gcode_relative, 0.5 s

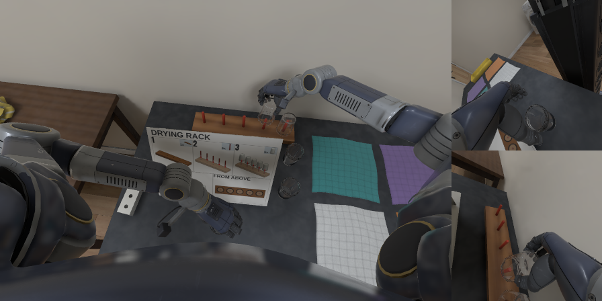R 586 -106 188, 0 -1 -100, 67 75 -1, 50, tips 16 12 124, 21 76 125, 4 77 126, -12 70 122, -28 72 110. L 159 35 141, 0 0 -100, 42 91 0, 89, tips 15 5 124, 21 -98 125, 4 -99 125, -12 -99 121, -28 -99 105. Base. Head 6 64. Camera 96 6 800, 43 4 -90, 10 -99 0

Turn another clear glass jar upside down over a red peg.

T1 G91 G1 X0.0 Y-0.5 Z-48.6 A0.0 B0.0 C0.0 S34.8
T2 G91 G1 X-0.9 Y-0.6 Z-23.5 A0.0 B0.0 C0.0 S88.8
